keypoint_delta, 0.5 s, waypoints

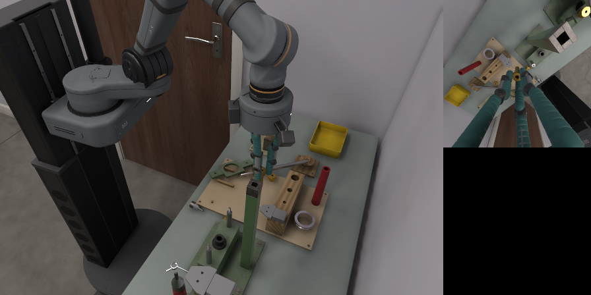R 90 538 503, 3 100 -3, -47 -1 -88, 19. Base. Camera 805, 0 68 73, 100 0 0

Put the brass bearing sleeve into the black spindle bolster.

R408625445496500488493500512 B500500500
